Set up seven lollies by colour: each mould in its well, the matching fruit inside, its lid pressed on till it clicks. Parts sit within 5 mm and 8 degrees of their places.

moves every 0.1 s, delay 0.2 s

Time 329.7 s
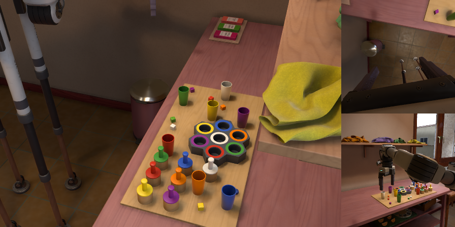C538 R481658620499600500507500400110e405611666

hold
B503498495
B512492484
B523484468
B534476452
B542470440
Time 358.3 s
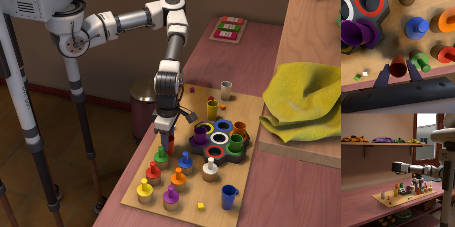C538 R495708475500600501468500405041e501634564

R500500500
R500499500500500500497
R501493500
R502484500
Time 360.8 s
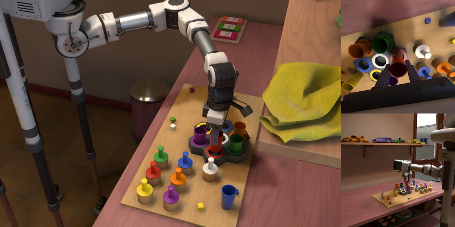C538 R532698468500600501468501405039e504632554

R499516500
R500519500
R500517500
R500512500500500500514
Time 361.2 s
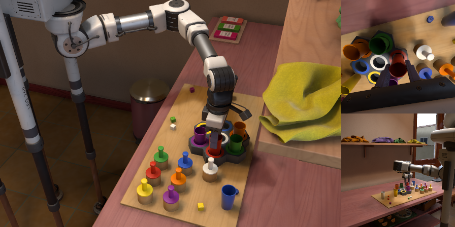C538 R532704468500600501467501405039e504634554

hold
R500502500
hold
hold
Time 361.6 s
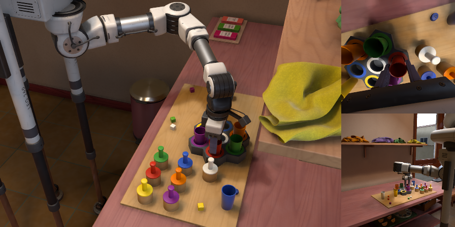C538 R532707468500600501467500405053e505636553

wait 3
R500492500
R500483499
R501470494e500488497
R501461487e502486489
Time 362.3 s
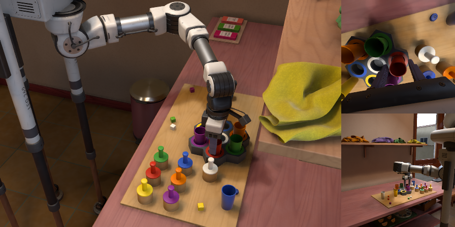C538 R532703468500600501467501405053e504634554

R502463474e504485478
R503475462
R504491453500500500500
R505504448
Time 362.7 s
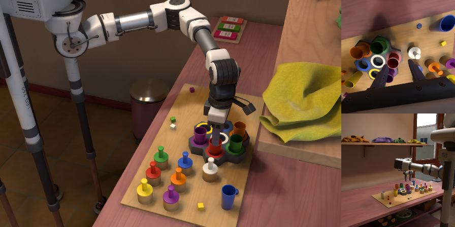C538 R533690459500600501467501405053e506629545

R505512447
R505514447
R505515449
R505516453
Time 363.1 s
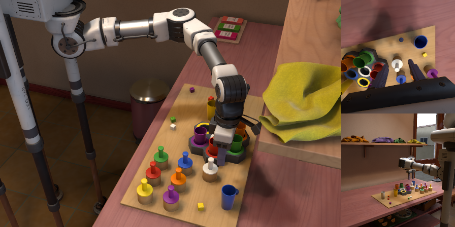C538 R535694435500600501468501405053e508631523

R504514465
R503511479
R502506491
hold
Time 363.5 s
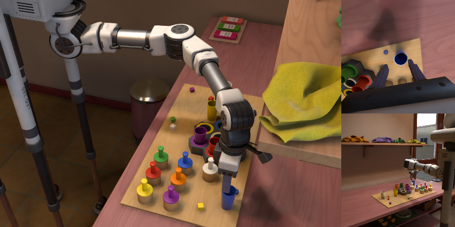C538 R536698422500600501468501405053e506635507

hold
hold
hold
R501506499
R502512499500500500497
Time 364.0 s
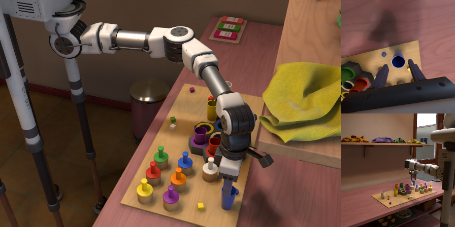C538 R537699422500600501467501405053e506635506

R501518499
R500519499
R500516500
R500512500500500500497
